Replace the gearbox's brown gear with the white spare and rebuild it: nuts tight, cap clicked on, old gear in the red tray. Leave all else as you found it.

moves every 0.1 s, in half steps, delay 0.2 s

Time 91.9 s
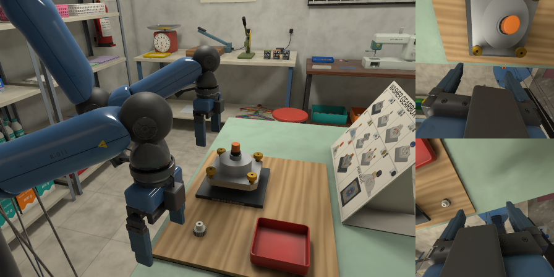C526 R477599345500600500457500410094e399554335 L498599447500600500457500409094e423565431

hold
R500490500
R500474500 L500498500
R500468500
R500472500
R498482500
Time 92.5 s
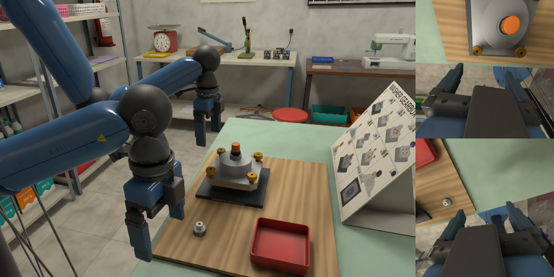C526 R477595345500600500457500410094e399554335 L498599447500600500457500410094e424565431

R498492500
hold
R500500500
hold
R500494500 L498494500
R500480500e500482500 L498480500e500482500
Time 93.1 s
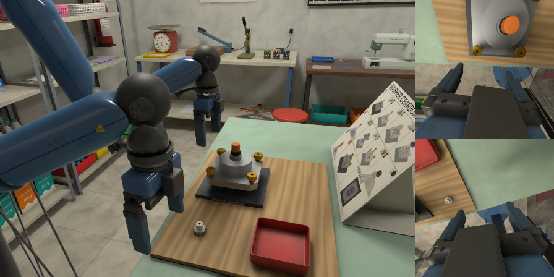C526 R477592345500600500457500410094e400553335 L498599447500600500457500410094e424565431

R500468500e500464500 L500466500e500464500
R500466500e498462500 L500464500e500460500
R498476500e498474500 L498476500e498474500
hold
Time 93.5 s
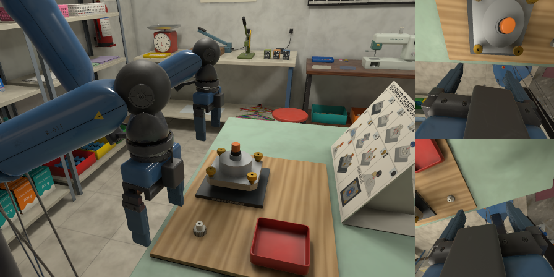C526 R477587345500600500457500410094e400549335 L498593447500600500457500409094e424561431

hold
R500500500
hold
hold
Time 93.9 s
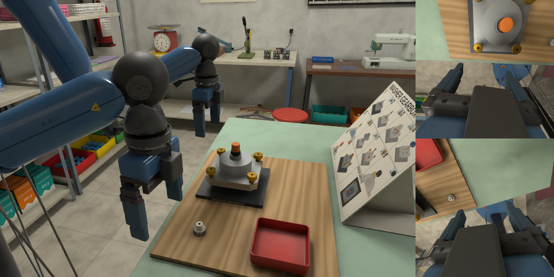C526 R477585345500600500457500410094e400546335 L498591447500600500457500410094e423557431

B500501501
B500506503
B501514508
B502522513
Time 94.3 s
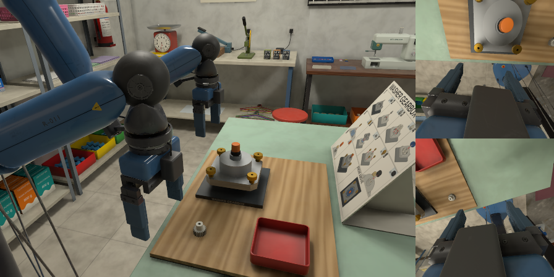C526 R477585346500600500458500409094e400546335 L498591447500600500458500409094e424557431

B503530518
B503537521
B503543525
B503548528
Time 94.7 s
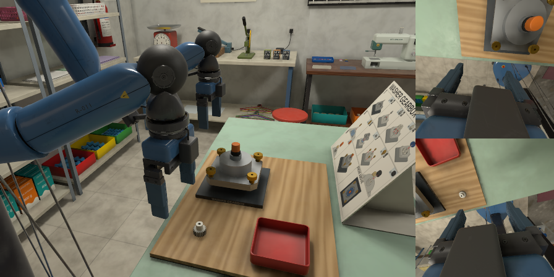C526 R484585360500600500462500408094e407546345 L500591463500600500462500408094e426557442

B503551530
B503554531
B503554532
B503554532
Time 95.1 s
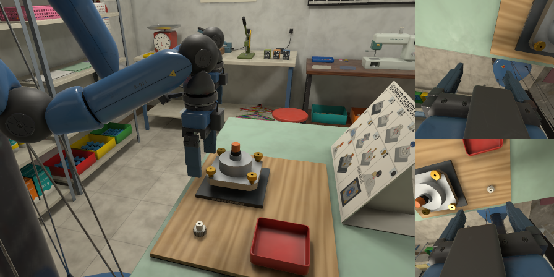C526 R496585392500600500470500405094e420546368 L503591496500600500470500405094e431557467

B503552531
B503548528
R498498496 B503543526
B503538522
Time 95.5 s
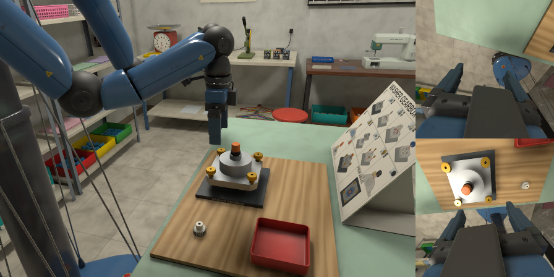C526 R506585427500600500479500402094e432546396 L503592531500600500480500402094e434557495

B503531518
B502523514
B501515509
B500507504
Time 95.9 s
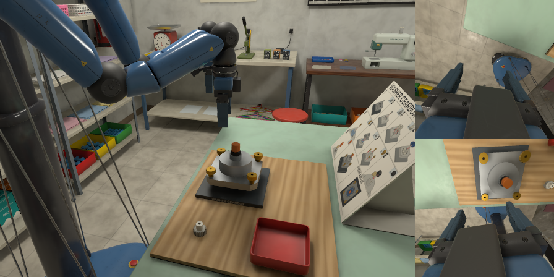C526 R511585451500600500486500401094e440546416 L501592554500600500486500401094e434557516

hold
hold
hold
hold
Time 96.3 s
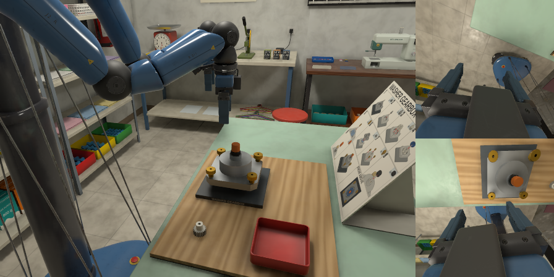C526 R511585455500600500487500401094e441546421 L500591558500600500487500401094e434557520

hold
R505506489
R509514467500502500500
R515518442500504500500
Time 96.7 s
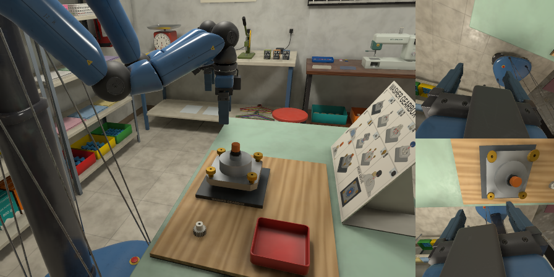C526 R511585454500600500487500401094e441546421 L500591558500600500487500401094e434557520

R519520426500504500500
R521522424500504500500
R518522434500504500500
R512520455500504500500
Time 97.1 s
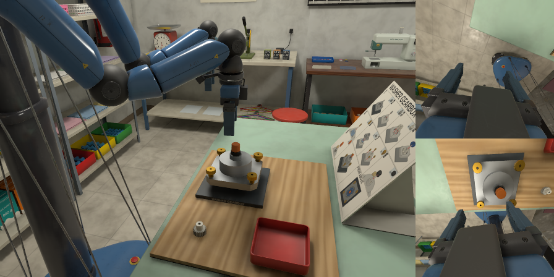C526 R515589441500600500484500401094e441547416 L500591558500600500487500401094e434557520

R508516475
R503508488498502498500
hold
R498498500500500500500
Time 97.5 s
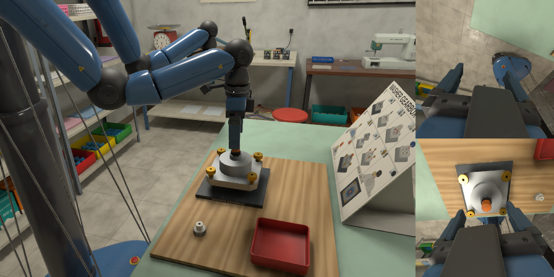C526 R517593432499600500482500402094e441548412 L500591558500600500487500401094e434557520

hold
R500500500500500500460
R500510500500500500460
R500518500500500500460
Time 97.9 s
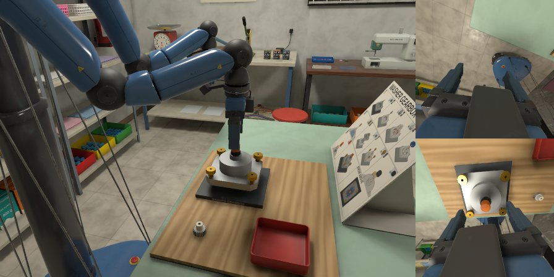C526 R517593432500600500482500402094e441548412 L500591558500600500487500401094e434557520

R500522498
R498524496
R498520496500500500460
R500512498500500500460
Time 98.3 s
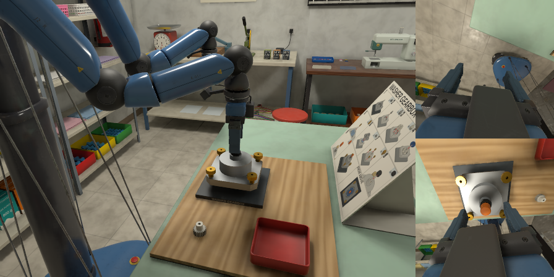C526 R517598432500600500482500402076e441548411 L500591558500600500487500401094e434557520

R500506500500500500460
R500500500500500500460
R500498500500500500460
R500500500500500500460
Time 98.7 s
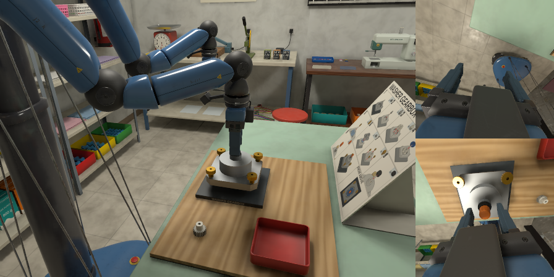C526 R517600431499600500482500402052e440549411 L500591558500600500487500401094e434557520

R500500500500500500470
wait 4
R498500498
hold
hold
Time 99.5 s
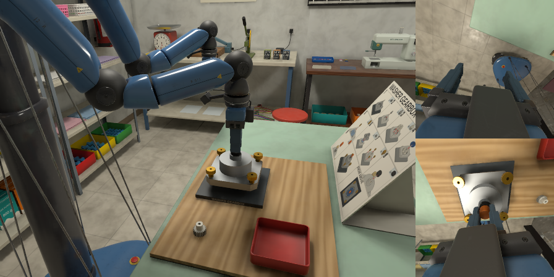C526 R517600431500600500482500402023e441549411 L500591558500600500487500401094e434557520

R498486498
R498472498
R498462500
R498464498
R491474487
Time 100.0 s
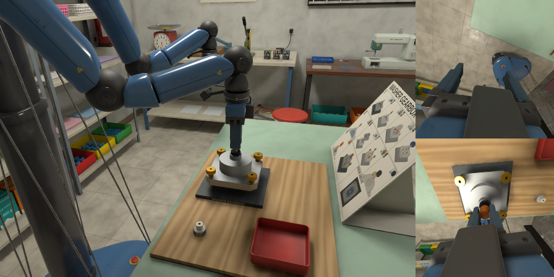C526 R517596431500600500482500402023e440549411 L500591558500600500487500401094e434557520

R479490472
R466512453
R452534438
R443552425
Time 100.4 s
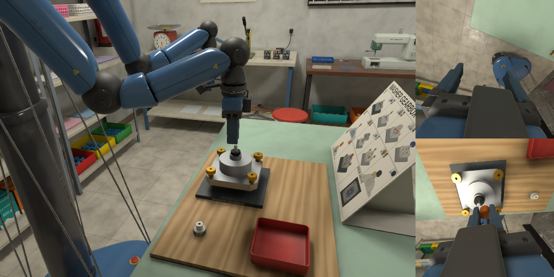C526 R514592427500600500482500402023e439550410 L500591558500600500487500401094e434557520

R441564421
R445574429
R455580442
R470580461
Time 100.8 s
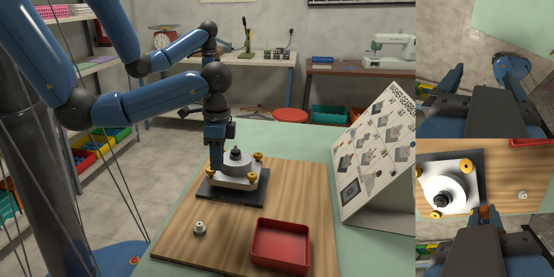C526 R502605410499600500482500402023e425557403 L500591558500600500487500401094e434557520

R484576477
R493566491
R498554498
R500536500
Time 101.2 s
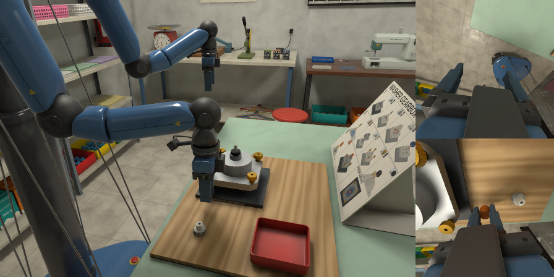C526 R496622403499600500482500402023e417559400 L500591558500600500487500401094e434557520

R500516500500500498519
R500504500
hold
hold
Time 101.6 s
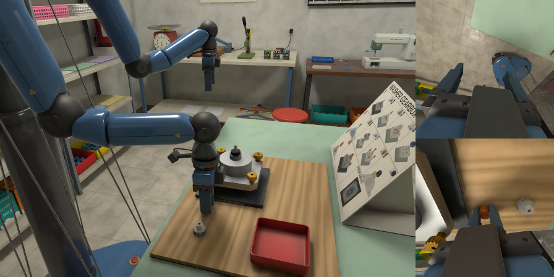C526 R496629403500600500482500402023e417559400 L500591558500600500487500401094e434557520

hold
hold
hold
hold
R498486500
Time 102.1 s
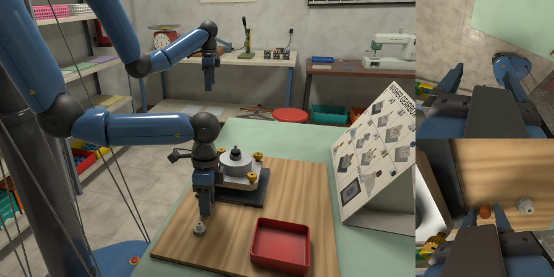C526 R496629403500600500482500402042e417559400 L500591558500600500487500401094e434557520

R498470500
R500452500
R502438502500500500503
R509428513
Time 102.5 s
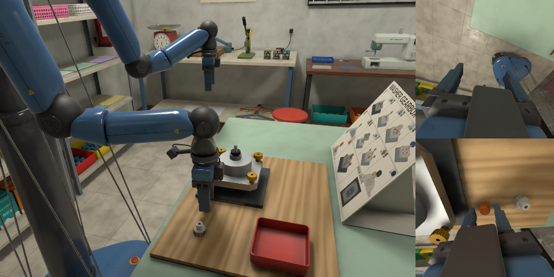C526 R496624403500600500482500402042e416559400 L500591558500600500487500401094e434557520

R520422526
R536420545
R548424562
R555432575
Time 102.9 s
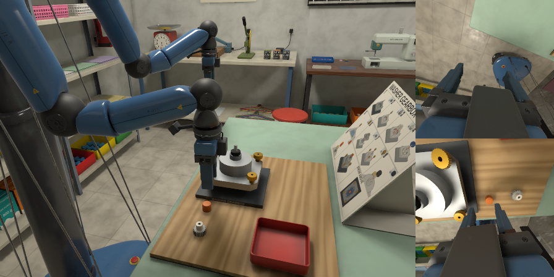C526 R499608407501600500481500402045e418559401 L500591558500600500487500401094e434557520

R558442581
R553460572
R543480558
R528500540502500500500
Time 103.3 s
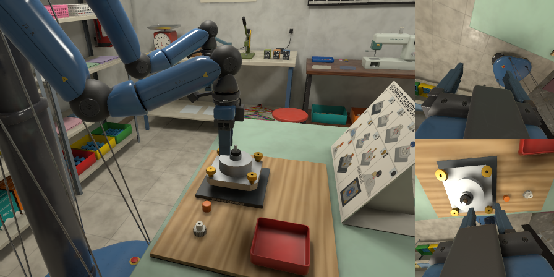C526 R511594423500600499482499402045e433553407 L500591558500600500487500401094e434557520

R516518523
R507540509
R502554502500500500476
R500542498
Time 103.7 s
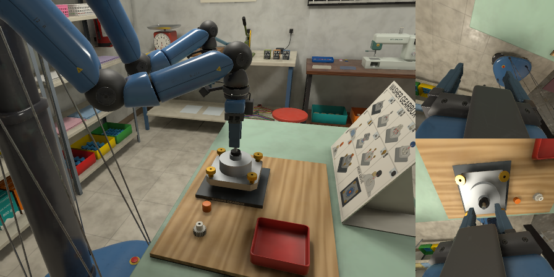C526 R517596431500600500481500402045e440549411 L500591558500600500487500401094e434557520

R500520500
R500506500
hold
hold
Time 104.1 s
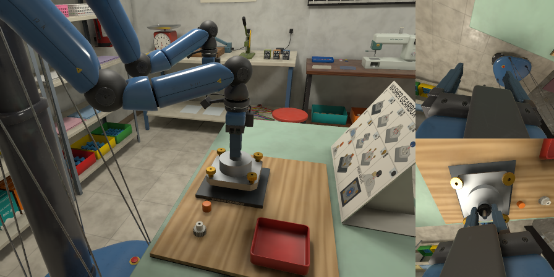C526 R517603431500600500481500402028e440549411 L500591558500600500487500401094e434557520

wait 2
R500486500
R500470500
R498454500
R498446496
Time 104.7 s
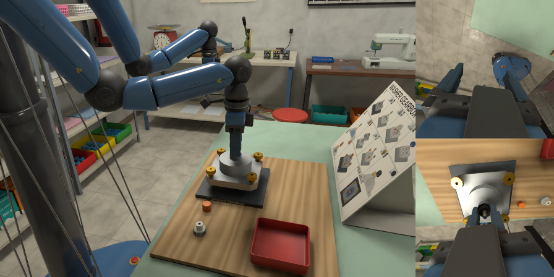C526 R517602431499600500481500402027e440549411 L500591558500600500487500401094e434557520

R497460484
R493484468
R489510447
R486528429
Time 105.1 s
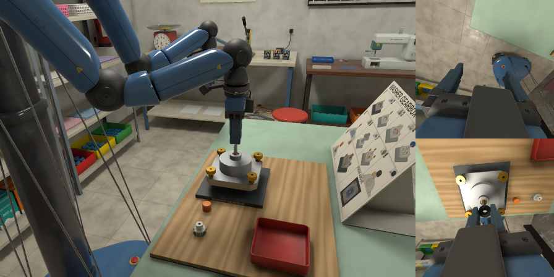C526 R517592430500600500482500402027e441549411 L500591558500600500487500401094e434557520

R482540415
R480550407
R481558405
R482564407
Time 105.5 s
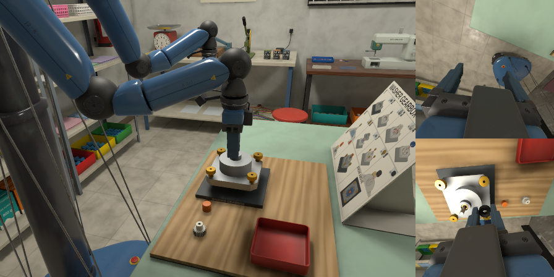C526 R514598415499600500481500402027e436552404 L500591558500600500487500401094e434557520

R482568417
R486566433
R490564455
R496560474
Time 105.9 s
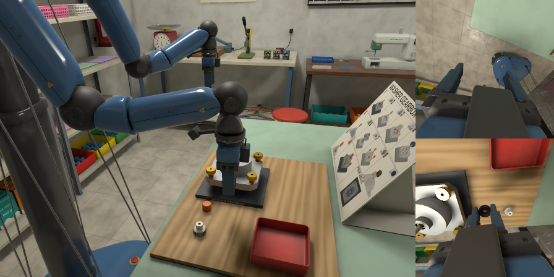C526 R510612395499600500482500402027e430555398 L500591558500600500487500401094e434557520

R499550488
R500540496
R500528500
R498516502500500500517
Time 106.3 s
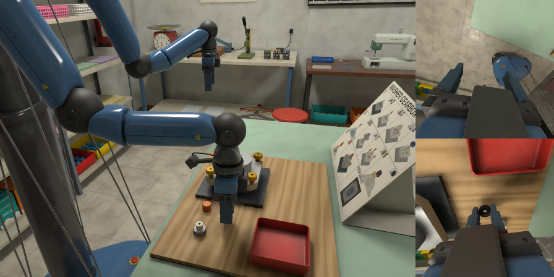C526 R508625388499600500482500402027e430555395 L500591558500600500487500401094e434557520

hold
hold
hold
hold
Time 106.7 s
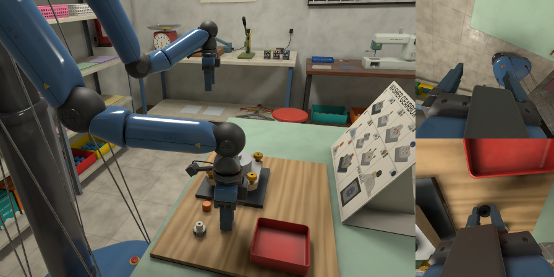C526 R508630388499600500482500402027e431554395 L500591558500600500487500401094e434557520

hold
hold
hold
hold
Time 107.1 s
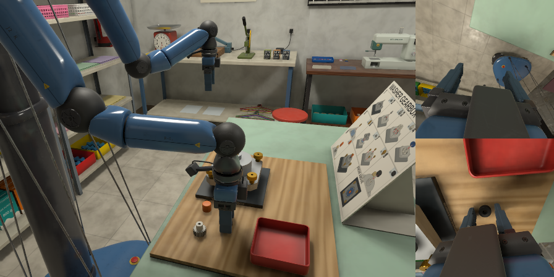C526 R508630388499600500482500402044e431554395 L500591558500600500487500401094e434557520

hold
R500492500 L500502482500500500460
R500484500500502500500 L502506460500504500460
R500476500500516500500 L504508431500520500460
R500472500500532500494 L506506409500540500500
R504468504502550500500 L506506391500564500500
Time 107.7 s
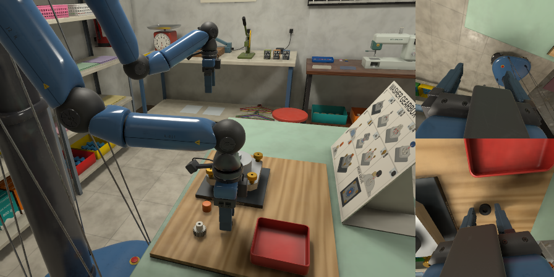C526 R508627388499600500479500402044e430555395 L500592552500600500484500401094e433558518

R509466511502564500500 L507506383500582498460
R516462521500570500500 L509506381498590500468
R521462528498572500500 L509504381498592500500
R525464534500572500500 L509502381498592500500
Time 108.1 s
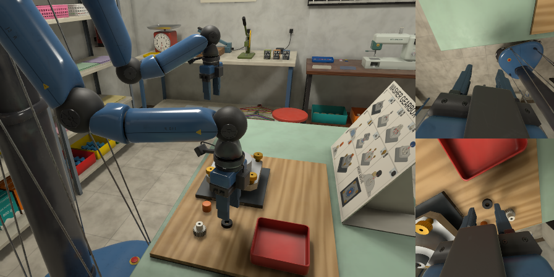C526 R510620390500600501441500419038e430555396 L502594527500600501436501423048e428560511

R526464538500572500500 L509502381498590500500
R526466538500572500500 L509502379498590500500
R527468536500572500500 L509502379500592500500
R527472536502572500500 L509502379500594500500
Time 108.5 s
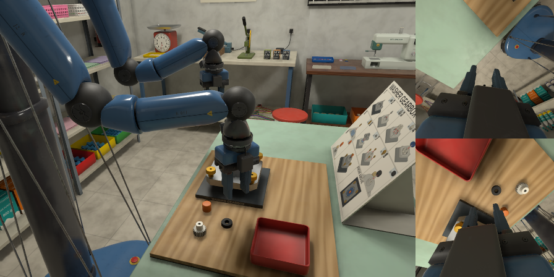C526 R515612397500600500407500462038e435553398 L504595500500600500402500483038e428560505

R528476538500572500500 L509504379498592500500
R526482538500572500500 L509506377498592500500
R527486536500572500500 L507508381498592500500
R523492532500572500500 L509510397498592500500
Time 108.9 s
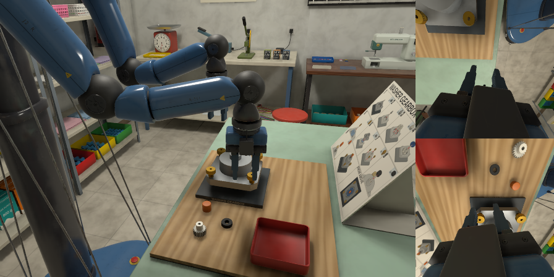C526 R521606406500600500401500517038e441549401 L506596473500600501414499551038e432559499

R518496526500572498500 L508514415498592500500
R512502519500572498500 L505520441498592500500
R507510509500568500500 L503528466498588500500
R502518504500556500500 L501538484498572500500
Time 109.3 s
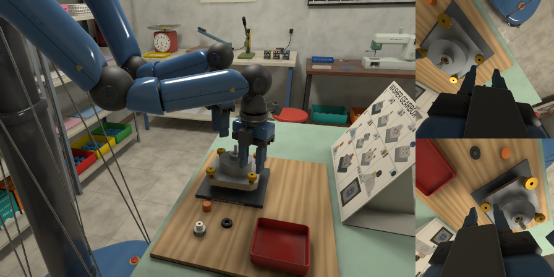C526 R526605412500600500425500567038e446546404 L507599452500600501469499595038e438556490

R500524502500540498500 L502544496498550498500
R500528502500522500500 L500546500498526498500
R500526500500506500462 L500542502500508500462
R500520500 L500528502
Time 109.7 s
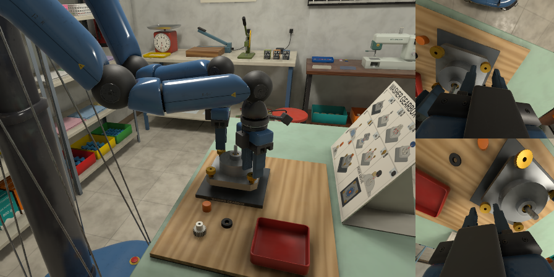C526 R527609413500600500456500590038e447545405 L507608449500600500516500599038e439555488

R498514500 L500514500
R500506500 L498506500
hold
hold
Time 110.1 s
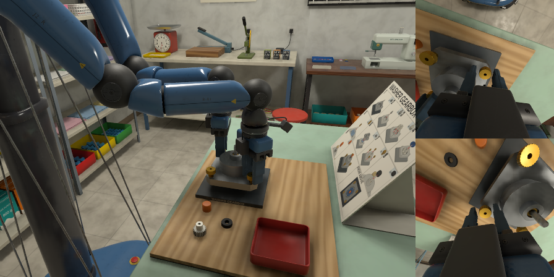C526 R527613413500600500456500590032e448544405 L507613449500600500518500598038e438555489

hold
hold
hold
R500498498500454500500 L500498498498452500500
R500498498500406500500 L500498498498404500500
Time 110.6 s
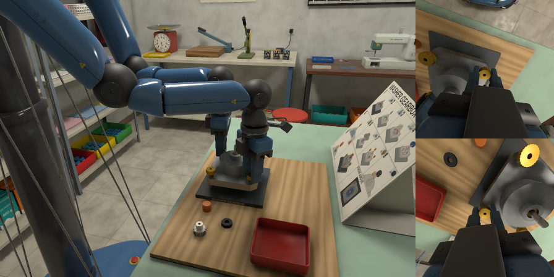C526 R527613413500600500456500590026e448544405 L507613450500600501518500598026e438555489

R500498498500390500500 L500498498500390500500
R500498498500386500500 L500498498500388500500
R500498498500388500500 L500498498500388500500
R500498498500388500500 L500498498500390500500
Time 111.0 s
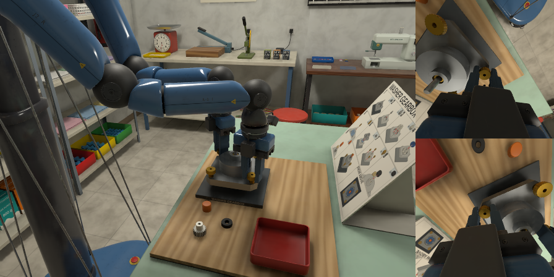C526 R527613413500600500410500543026e448544405 L507613450500600500451500587026e438555489

R500498498500388500500 L500498498500390500500
R500498498500388500500 L500498498500388500500
R500498498500388500500 L500498498500388500500
R500498498500388500500 L500498498500388500500
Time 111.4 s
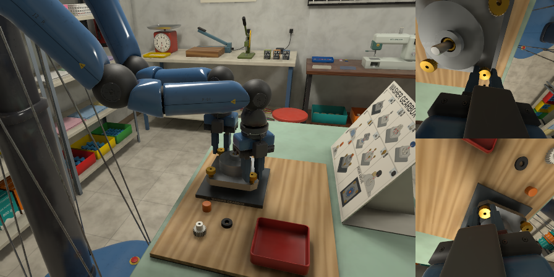C526 R527613413500600500409500459026e448545405 L507613450500600500402500521026e438555489

R500498498500388500500 L500498498500388500500
R500498498500388500500 L500498498500388500500
R500498498500388500500 L500498498500388500500
R500498500500390500500 L502498498500388500500
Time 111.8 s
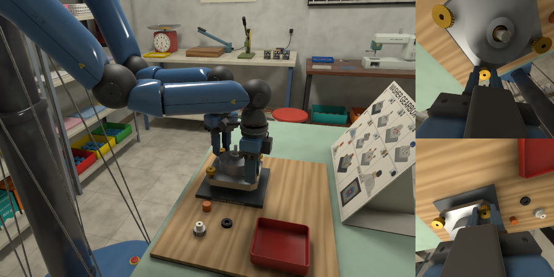C526 R527613413500600500472500404026e448545405 L507613450500600500421500439026e438556489

R500498500500388500500 L502498498500388500500
R500498500500388500500 L502498498500388500500
R500498500500388500500 L502498498500388500500
R500498500500388500500 L502498498500388500500
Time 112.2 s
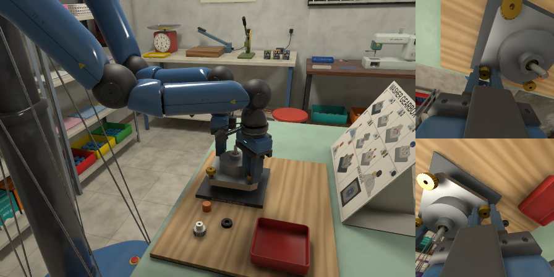C526 R527613413500600500555500416026e448545405 L507613450500600500495500400026e438556489

R500498500500388500500 L502498498500388500500
R500498500500390500500 L502498498500390500500
R500498500500388500500 L502498498500388500500
R500498500500388500500 L502498500500388500500
